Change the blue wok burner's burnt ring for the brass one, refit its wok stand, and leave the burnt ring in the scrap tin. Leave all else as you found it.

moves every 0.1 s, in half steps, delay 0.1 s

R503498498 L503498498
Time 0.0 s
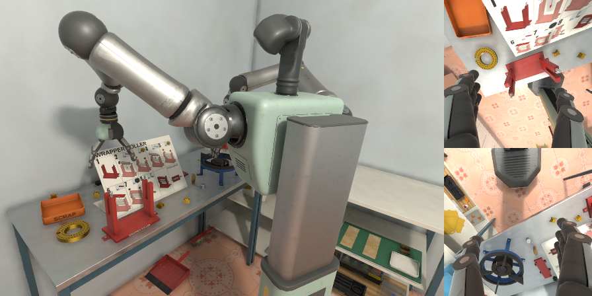C519 R513596513501600500410501456126t500425645i523574647m500574647r477574647e579499536 L401591466500600500590500544126t500576645i523426647m500426647r477426647e423489399

R501500497500492500500t500503500i500496500m500496500r500496500 L504496500500498500500t500496500i500504500m500504500r500504500
R494502494502480499500t500507500i500493500m500493500r500493500 L507492500500496500500t500496502i500502501m500502501r500502501
R486504490503466501500t500510500i500490500m500490500r500490500 L512488500500492500500t500484505i500508503m500508503r500508503
R479506485503452501500t500510500i500490500m500490500r500490500 L513486499500490500500t500498500i500502500m500502500r500502500
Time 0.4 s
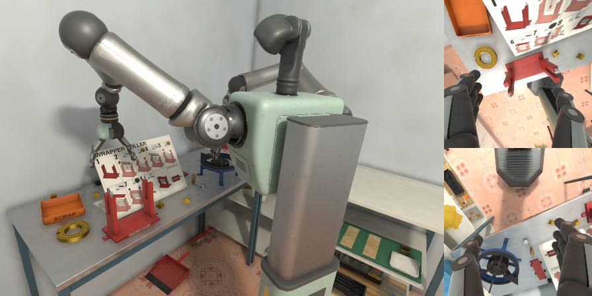C519 R511597512501600501417501444117t500431646i523566647m500566647r477566647e577499535 L402590466500600500588500547124t500571647i523429648m500429648r477429648e423489399

R475508483504440500500t500509499i500490499m500490499r500490499 L516482499500488500500t500494502i500503501m500503501r500503501
R474510481504434500500t500507499i500496499m500496499r500496499e458490479 L520480502500486500500t500483503i500508502m500508502r500508502
R471510480504430500500t500506500i500496500m500496500r500496500e459488476 L523478502500482500500t500503498i500499499m500499499r500499499
R472510482504430500500t500500501e460492478 L523476502500482500500t500497500i500502500m500502500r500502500
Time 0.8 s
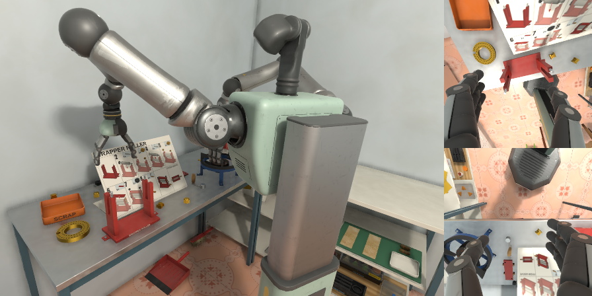C519 R505599509501600504454504411100t500440645i523558646m500558646r477558646e568497531 L405586467500600500583500556106t500560649i523436649m500436649r477436649e424488397

R472510482504432500500t500512502i500490501m500490501r500490501e463494478 L522476501500482500500t500487501i500507501m500507501r500507501
R471510480504432500500t500499500i500499500m500499500r500499500e465494477 L520478502498484501500t500504498i500497499m500497499r500497499
R471510480504430500500t500501499e465494477 L518482503500486500500t500510496i500495498m500495498r500495498
R471510480504428500500e467494478 L514484500500488500500
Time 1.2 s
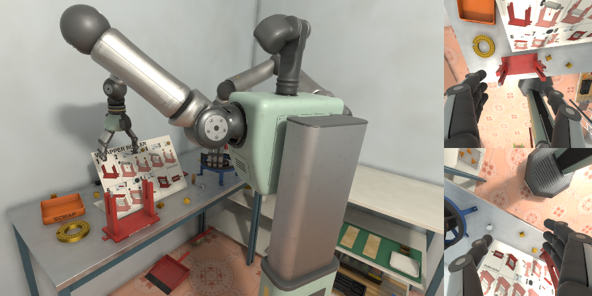C519 R497602504499600507511507401094t500443646i523555647m500555647r477555647e561495526 L409582467500600500575500567114t500565647i523433648m500433648r477433648e426486397

R472510482504430500500e469496477 L512488500500490500500
R471510480504430500500e472496478 L512490500500494500500
R471508480503430501500e476496480
R472508482502430503500e480498484 L504496500500498500500
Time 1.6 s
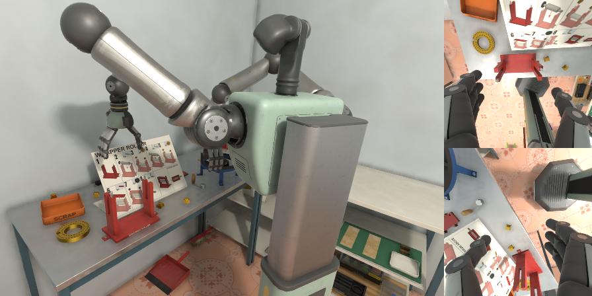C519 R491604501496600507554509416095t500442645i523555647m500555647r477555647e554494521 L410580467500600500572500569121t500570645i523431647m500431647r477431647e426486396

R472510482500430504500e485500488 Lt500501500
R472510482500430504500e485500488
R472510482500430504500
R472508482501432506500 L503498498
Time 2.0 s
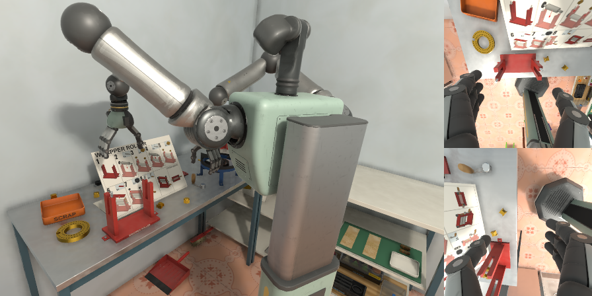C519 R484607497490599503589511455095t500442645i523555647m500555647r477555647e551494518 L410580467500600500571500570122t500571645i523431647m500431647r477431647e426486396

R472510482501432506500
R473510484502430503500
R472510482502430503500
R470510483500430504500e478502481
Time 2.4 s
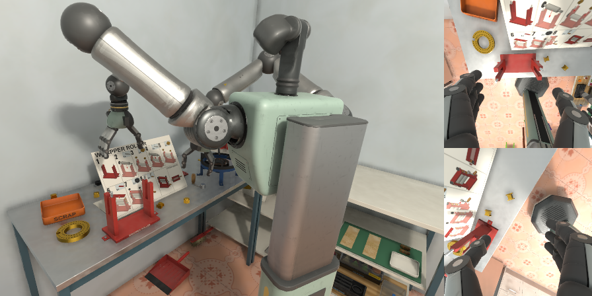C519 R476610493486599497598514512095t500442645i523555647m500555647r477555647e547495515 L410580467500600500571500570122t500571645i523431647m500431647r477431647e426486396

R473508484500432504500e479502482
R476506484500438504500e481516496
R483506487500452504500e484524505
R489504493500468504500
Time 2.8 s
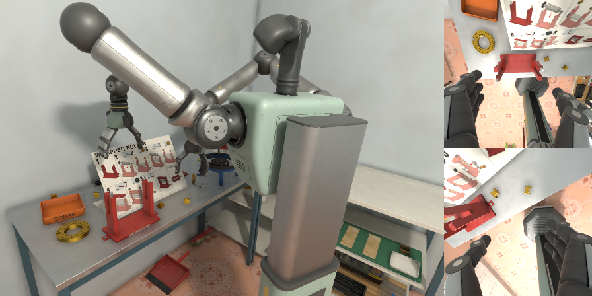C519 R471611490486599492586516548095t500442645i523555647m500555647r477555647e544497513 L410580467500600500571500570122t500571645i523431647m500431647r477431647e426485396

R494502494501482502500
hold
R503498498500498500500
hold
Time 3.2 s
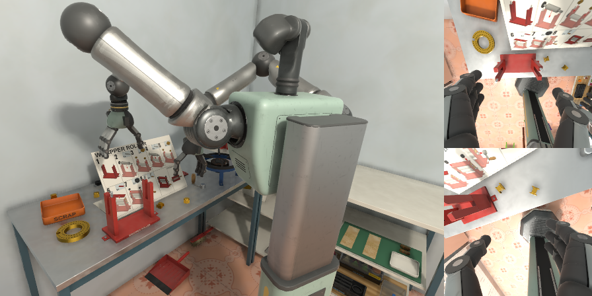C519 R470612489487599490582516555095t500442645i523555647m500555647r477555647e543497513 L410580467500600500571500570122t500571645i523431647m500431647r477431647e426485396

R503498501
hold
hold
hold
R503498498
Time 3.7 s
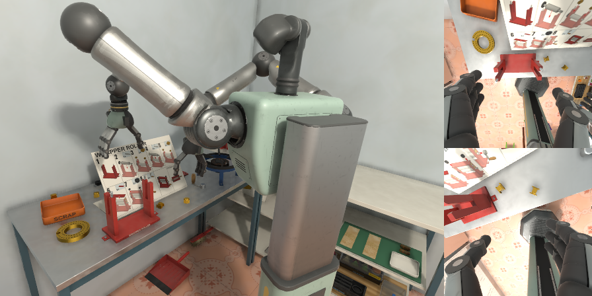C519 R470612489487599490582517555095t500442645i523555647m500555647r477555647e543497513 L410580467500600500571500570122t500571645i523431647m500431647r477431647e426485396

R505496497 L507496496
hold
hold
hold
hold
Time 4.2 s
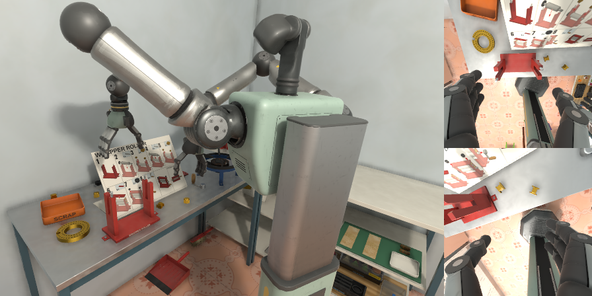C519 R471612489486599490582517555095t500442645i523555647m500555647r477555647e543497513 L411580467500600500571500570122t500571645i523431647m500431647r477431647e426485396

B502499498
B508497492
B517493484
L504498507 B526490475
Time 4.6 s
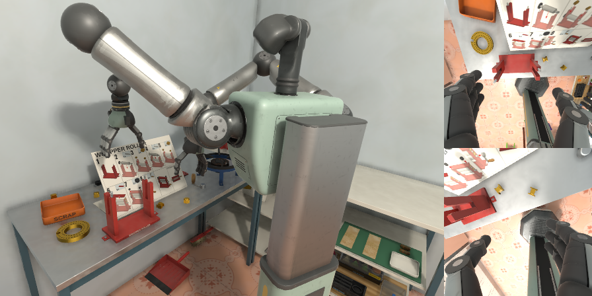C519 R472611494486599491583516553095t500442645i523555647m500555647r477555647e545497517 L412580473500600501573499568122t500571645i523431647m500431647r477431647e425485403

B533486468
B540483460
B545480455
B550478451
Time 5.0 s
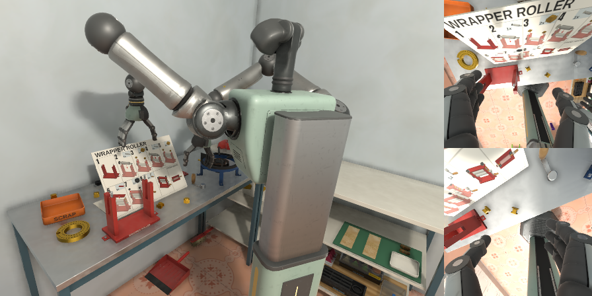C519 R482612526485599493589516542095t500442645i523555647m500555647r477555647e556497535 L420580514500600500582500558122t500571645i523431647m500431647r477431647e424485436

B552477449
B553476446
B554476445
B553477447
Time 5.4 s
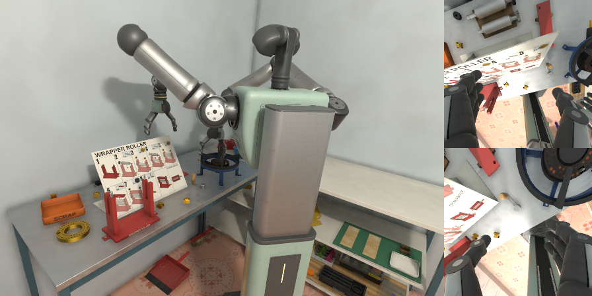C519 R500612561484599495595517527095t500442645i523555647m500555647r477555647e574497558 L436580559500600500590500544122t500571645i523431647m500431647r477431647e428485481

B550478450
B546479454
B539483461
B533486468
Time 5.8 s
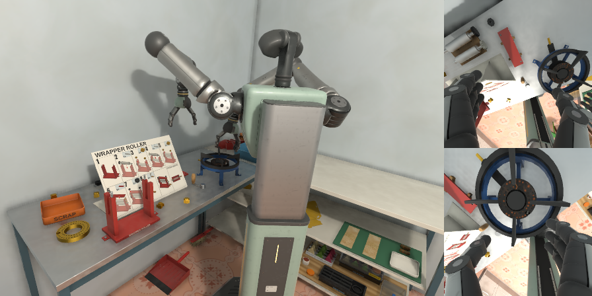C519 R517612586484599497597517515095t500442645i523555647m500555647r477555647e593497576 L454580592500600500594500533122t500571645i523431647m500431647r477431647e437485520

B525490475
B517493482
B508497491
hold
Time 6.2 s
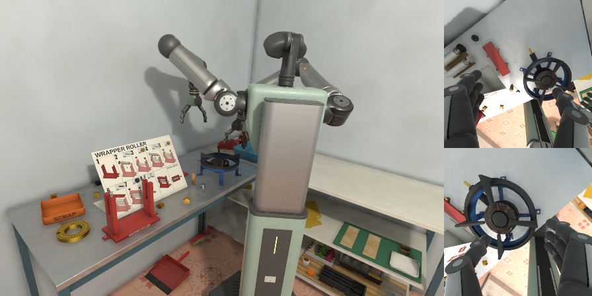C519 R526612597483599498598517510095t500442645i523555647m500555647r477555647e601497582 L463580605500600500596500528122t500571645i523431647m500431647r477431647e442486535

R501498494
hold
hold
hold
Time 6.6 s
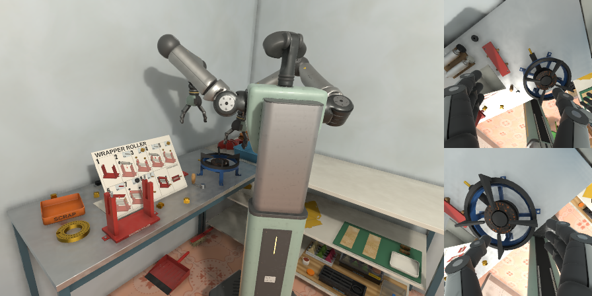C519 R525611595484599498598516510095t500442645i523555647m500555647r477555647e601497582 L462580604500600500596500528122t500571645i523431647m500431647r477431647e442485535

R502516499e499522513
R499532494e497540521
R498546489e494552525
R498554489e497558525
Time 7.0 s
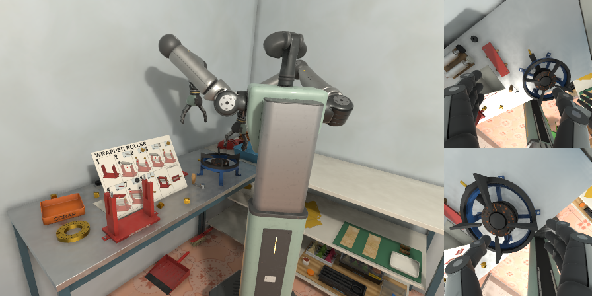C519 R525618595484599498598517510095t500442645i523555647m500555647r477555647e601504586 L463580605500600500596500528122t500571645i523431647m500431647r477431647e443485535

R500554493e495556522
R502552496e496554519
R502546499e499554517
R501546497e501556516
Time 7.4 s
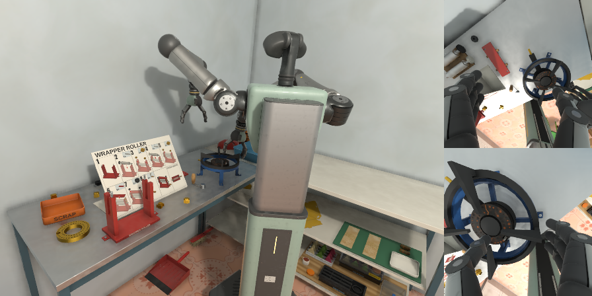C519 R525629595483599498598517510095t500442645i523555647m500555647r477555647e600516591 L463580605500600500596500528122t500571645i523431647m500431647r477431647e442485535

R503536498e501550513
R503526498e501536509
R501516497e500522504
R501506497e498510501
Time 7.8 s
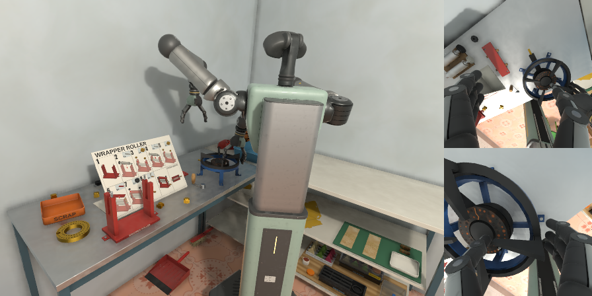C519 R525636594483599498598517510095t500442645i523555647m500555647r477555647e601524593 L463580605500600500596500528122t500571645i523431647m500431647r477431647e442485535

R502500499
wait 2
Rt500502500i500499500m500499500r500499500
R499496498t500505500i500495500m500495500r500495500
Rt500509500i500492500m500492500r500492500
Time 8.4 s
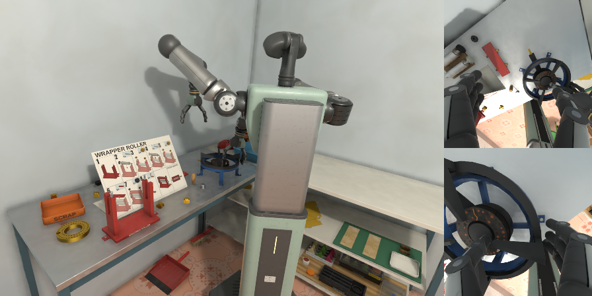C519 R525636595483599498598517510090t500445645i523553647m500553647r477553647e600524593 L463580605500600500596500528122t500571645i523431647m500431647r477431647e443485535

Rt500511500i500489500m500489500r500489500
Rt500509500i500489500m500489500r500489500
R503498498t500507500i500488500m500501500r500488500
Rt500505500i500495500m500501500r500495500
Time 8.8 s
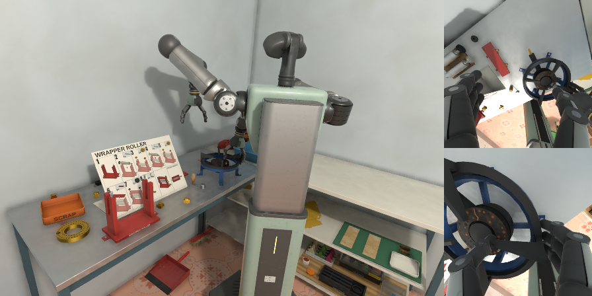C519 R525636595483599498598517510078t500452645i523542647m500548647r477542647e600524593 L463580605500600500596500528122t500571645i523431647m500431647r477431647e443485535

Rt500501500i500498500m500496500r500498500
Rt500515499i500492499m500489500r500492499
Rt500528496i500485498m500482499r500484498
Rt500532494i500482497m500481498r500482497
Rt500534493i500478497m500477498r500478497
hold
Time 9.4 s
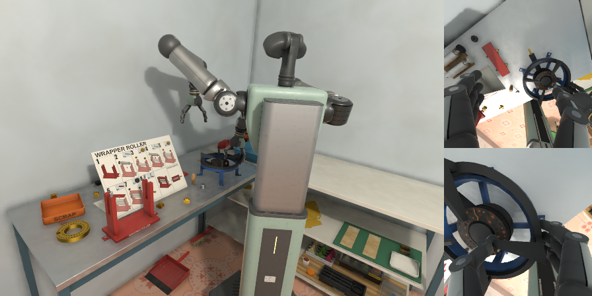C519 R525636595484599498598516510073t500455645i523541646m500546647r477542646e600524592 L463580605500600500596500528122t500571645i523431647m500431647r477431647e443485535

hold
hold
hold
R501490497
R501482497
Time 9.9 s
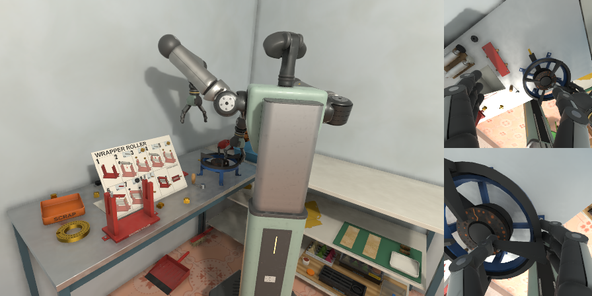C519 R525636595485599498598515510073t500455645i523541647m500546647r477541647e600524592 L463580605500600500596500528122t500571645i523431647m500431647r477431647e443485535

R501478497
R501474497500500504500
R501462497
R506444501
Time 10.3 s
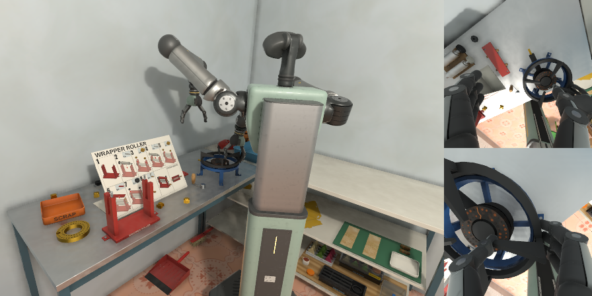C519 R525630595485599498598515510073t500455645i523541647m500546647r477541647e600521592 L463580605500600500596500528122t500571645i523431647m500431647r477431647e443485535

R523438514500500507500
R544444529 L505500497
R568464547 L519512493
R581484558 L533528489
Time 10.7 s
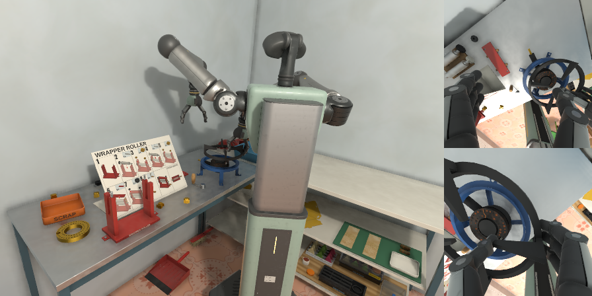C519 R533622601484599498598516510073t500455645i523541647m500546647r477541647e610514592 L464581604500600500596500528122t500571645i523431647m500431647r477431647e442486535

R587496559 L549548484
R587494559 L563562479
R586492557 L571568477
R584492558e556494498 L573570478
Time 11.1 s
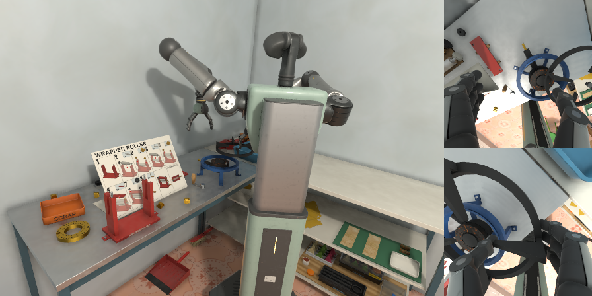C519 R553622616484599498598516510073t500455645i523541647m500546647r477542647e625513594 L478596601500600500596500528122t500571645i523431647m500431647r477431647e442489542

R587494559 L575572476
R586492557 L572570476
R583494557 L572572476
R575492552 L573570478e531538582
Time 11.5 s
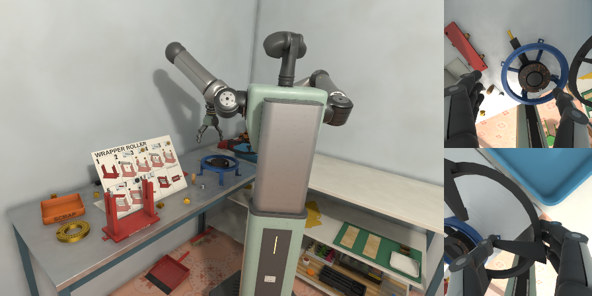C519 R569622628484599498598516510073t500455645i523541647m500546647r477542647e636511592 L492611597500600500596500528122t500571645i523431647m500431647r477431647e448492557

R557492538 L567568479e526550578
R537492524e514512500 L558564480e534544573
R520492509e508512502 L540552484e533532557
Re504510502 L522534491e522522536
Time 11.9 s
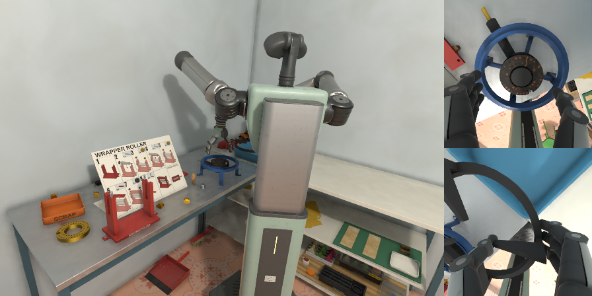C519 R578622635484599498598516510073t500455645i523541647m500546647r477542647e640512592 L505626594500600500596500528122t500571645i523431647m500431647r477431647e455501572

L508518495e512516519
R500492496 L504506495500500500500e504508510
hold
hold
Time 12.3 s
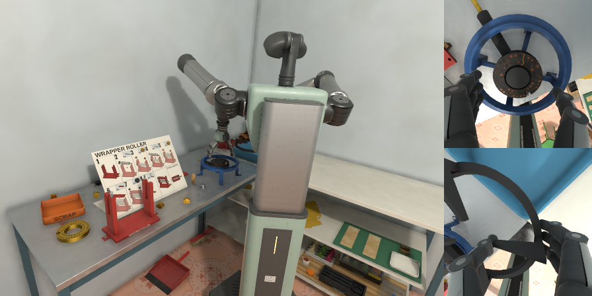C519 R578622634484599498598516510073t500455645i523541647m500546647r477542647e640512592 L506627593500600500596500528122t500571645i523431647m500431647r477431647e456503575

hold
L501512502
L499528503
L498538501
L500540500
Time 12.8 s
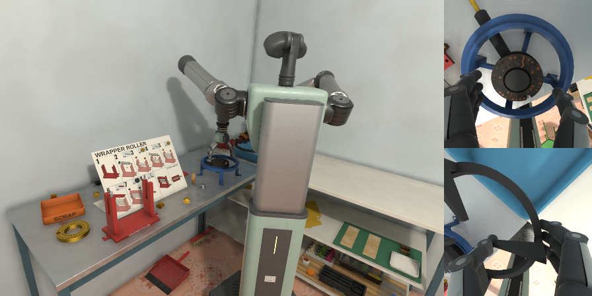C519 R578622634484599498598516510073t500455645i523541647m500546647r477542647e640512592 L505633594500600500596500528122t500571645i523431647m500431647r477431647e457506578

L502534499
L501526497
L502514496
L502504496
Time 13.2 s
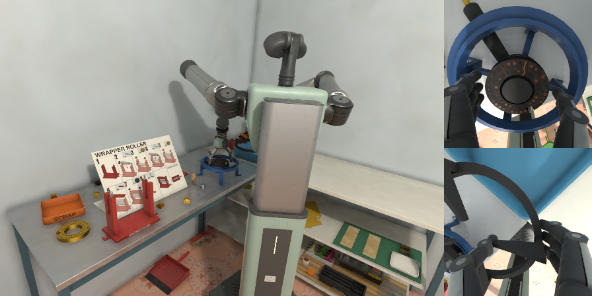C519 R578622634484599498598516510073t500455645i523541647m500546647r477542647e640512592 L505639594500600499596500528122t500571645i523431647m500431647r477431647e458510581

hold
L501498497
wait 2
Lt500496500i500503500m500503500r500503500
Lt500493500i500507500m500507500r500507500
Lt500490500i500509500m500509500r500509500
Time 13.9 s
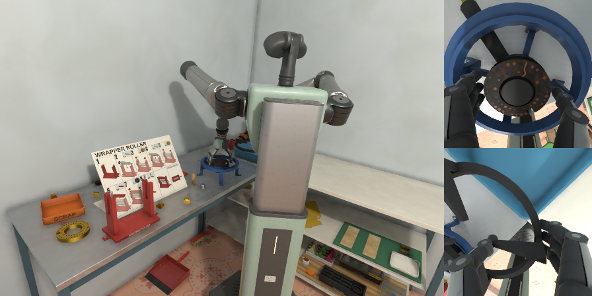C519 R578622634484599498598516510073t500455645i523541647m500546647r477542647e640512592 L505639594500600500596500528115t500567645i523434647m500434647r477434647e458511581

Lt500490500i500510500m500510500r500510500
Lt500492500i500509500m500499500r500509500
Lt500505500i500504500r500504500
Lt500503501i500499500m500502501r500499500
Lt500488503i500506501m500510501r500505501
Lt500472502i500514501m500517501r500514501
